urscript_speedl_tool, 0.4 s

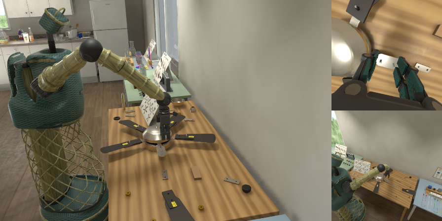R -35 797 1526, 0 100 1, 15 1 -99, 48. Base. Camera 1708, -2 39 92, 100 4 0

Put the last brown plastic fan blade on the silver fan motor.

speedl(in_tool([-0.052, 0.211, 0.048, -0.02, 0.01, -1.67]), a=5)
rq_move(147)
set_base([0.000, 0.000, 0.000])
